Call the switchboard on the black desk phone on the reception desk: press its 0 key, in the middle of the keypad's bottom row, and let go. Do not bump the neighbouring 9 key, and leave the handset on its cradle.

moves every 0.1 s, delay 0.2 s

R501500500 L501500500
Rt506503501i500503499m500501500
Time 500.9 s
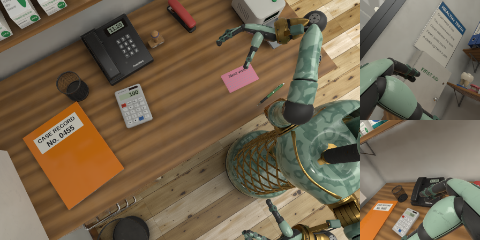C577 R537666333435541436435515575080t513490603i518589604m503590605e575664294 L549671230431494572565539565081t513510603i518411604m503411605e634688178

Rt531522501i501508497m500508499
Rt549548489i503521488m500519496
Rt544570472i504527481m500530487
Rt512577460i504524481m500530483
Rt489558466i502515486m500517489
Rt485532480i501503497m500508493
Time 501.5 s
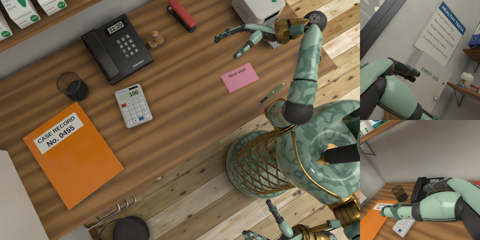C577 R537666333435541436435515575073t550516602i519601598m503602604e575664294 L549671229431494572565539565081t513510603i518411604m503411605e634688178

Rt491511492i499497503
Rt496495504i494477518m500482511
Rt492481511i492450524m500437512
Rt483469511i493432518m501415484
Rt473462501i497445507m502433465
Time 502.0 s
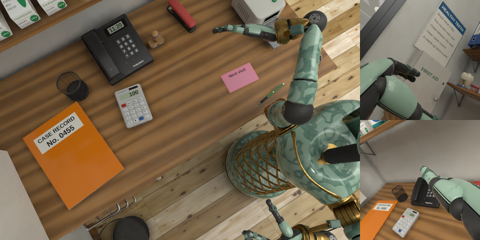C577 R537666333435541436435515575022t551584564i521614589m503623591e575664294 L549671229431494572565539565081t513510603i518411604m503411605e634688178

Rt475471495m502468464
Rt483480494
R501500501m500498494
Rt497496498m500499495
R497501502502500500500t498497499i500494498
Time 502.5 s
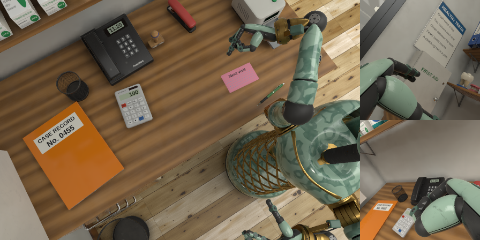C577 R537666333435541436435515575000t522542570i514547606m505537567e575664294 L549671229431494572565539565081t513510603i518411604m503411605e634688178

R490503505505500499500e500500499
R481505509508501498500e496501500
R474508511512501498500 L501500501
R468513513515501497500i500499500
R464517514516502497500
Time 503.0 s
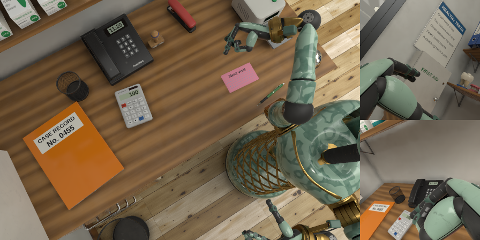C577 R532668335436547439436511576000t518537568i514540604m505536563e574664294 L549671229431494572565539565081t513510603i518411604m503411605e634688178

R463520514517502497500
R464522514518502496500i500501500e472512496
R466524513518502496500i500501500e471514495
R466526512518502497500e472516493
R467527512518502497500e474518493
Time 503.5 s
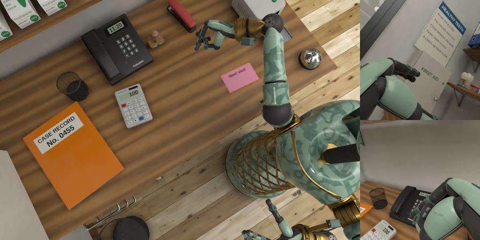C577 R513678343439567458438492578000t518537568i515540604m505536563e562668294 L549671230431494572565539565081t513510603i518411604m503411605e634688178

R467527512518502497500i500501500e475520494
R468528512518502497500e475522494
R469529512518502497500i500501500
R469530512519501496500i499502501
R469530512519501496500
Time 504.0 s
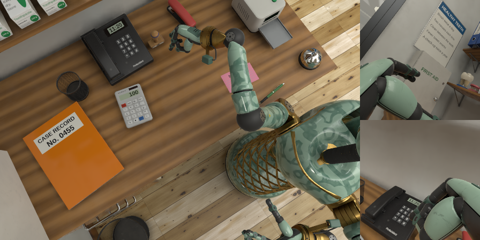C577 R494693351444581484438471573000t518537568i515538604m505536563e548677292 L549671230431494572565539565081t513510603i518411604m503411605e635688178

R470530512518502497500i499503501
R470530513518502497500i500501500e478535500
R472529513517501497500i500501500e479536503
R474526512516501497500
R478522511514501498500
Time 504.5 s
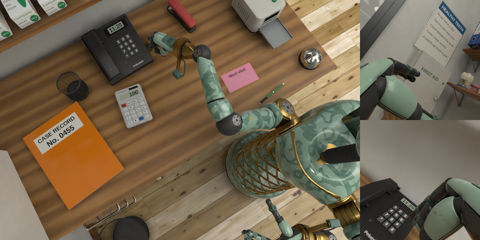C577 R479708358450586511437455563000t518537568i515539604m505536563e536692291 L549671230431495572565539565081t513510603i518411604m503411605e635688178

R482519509511501498500i500501501
R487514508508501499500
R490510506
R494506504i499502501
hold
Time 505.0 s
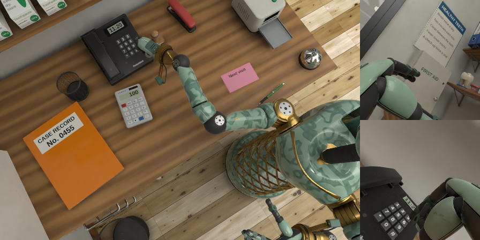C577 R465722366455582535435443551000t518537568i515539604m505536563e530705295 L549671230431495572565539565081t513510603i518411604m503411605e635688178

hold
hold
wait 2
R502499500
R503499500
hold
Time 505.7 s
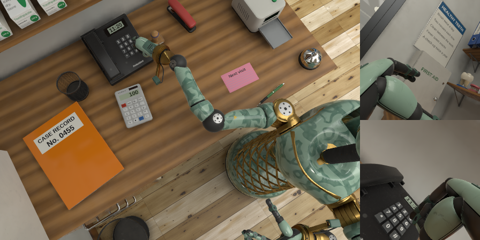C577 R463723367455582535435443551000t518537568i515540604m505536563e530707297 L549671230431494572565539565081t513510603i518411604m503411605e635688178

hold
R501500499
R497505499
R493512499
R491518501
R491521502
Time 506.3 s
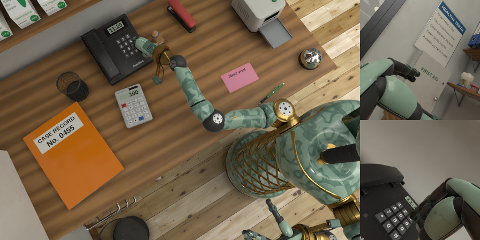C577 R463724367455582535435443551000t518537568i515540604m505536563e529707297 L549671230431494572565539565081t513510603i518411604m503411605e635688178

R495518503
R499513502
R501508501
R501505501
R501504501
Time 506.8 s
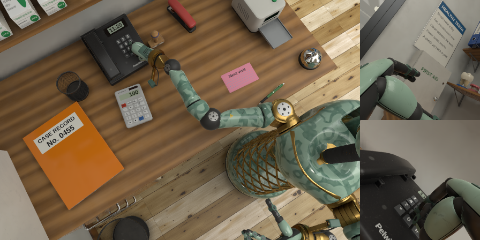C577 R459734368455582535435443551000t518537568i515540604m505536563e528713299 L549671230431495572565539565081t513510603i518411604m503411605e635688178

R501503501
hold
R500503502
hold
hold
R502497500
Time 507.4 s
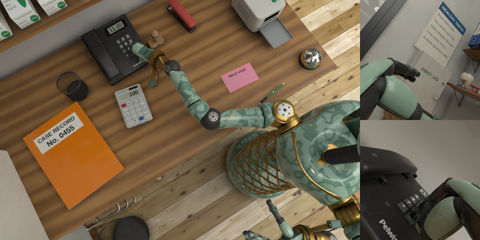C577 R459735368455582535436442550000t518537568i514540605m505536563e528714300 L550671229431494572565539566081t513510603i518411604m503411605e634688178

R504489497
R508478493
R513469490e505483487
R518466487e506484484
R520469486
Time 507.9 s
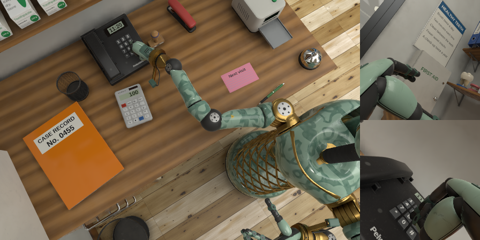C577 R460730367455582535435443551000t518537568i514540604m505536563e529711298 L549671230431495572565539565081t513510603i518411604m503411605e634688178

R520475487
R519479488
R516484490
R512489492
R507493496
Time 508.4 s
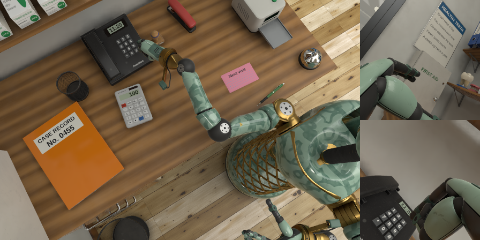C577 R470714359455582535435443550000t518537568i514540604m505536563e533702289 L549671230431494572565539565081t513510603i518411604m503411605e635688178

hold
hold
hold
Rt500500502i500503501
Rt499499514i499515503m500501509
Rt497484532i500533504m499509527
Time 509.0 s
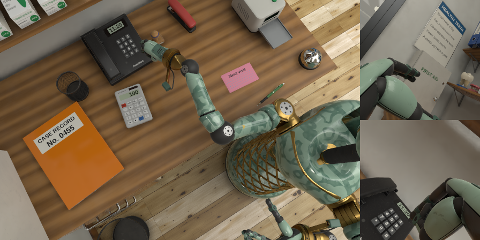C577 R472712357455582535435443551000t518537568i514540604m505536563e534700286 L549671230431494572565539565081t513510603i518411604m503411605e635688178

Rt496465535i501542500m498533540
Rt496455523i503534498m498550533
Rt498466508i504524496m499540518
Rt499481498m500527503
Rt500492498m500512500
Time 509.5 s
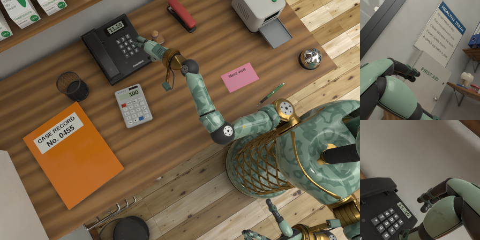C577 R472712357455582535435443551060t513502606i516579607m503571605e534700286 L549671230431494572565539565081t513510603i518411604m503411605e635688178

hold
hold
hold
hold
hold
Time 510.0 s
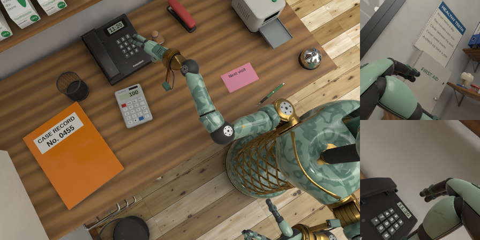C577 R472712357455582535435443551080t513489603i518589604m503590606e534700286 L549671230431494572565539565081t513510603i518411604m503411605e635688178

hold
hold
hold
hold
hold
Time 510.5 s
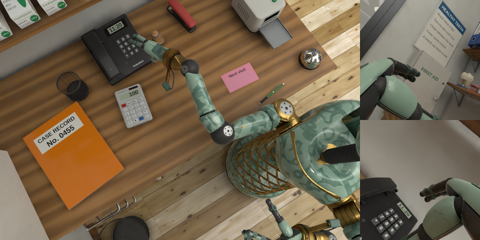C577 R472712357455582535435443551080t513489603i518589604m503590606e534700286 L549671230431494572565539565081t513510603i518411604m503411605e635688178

done
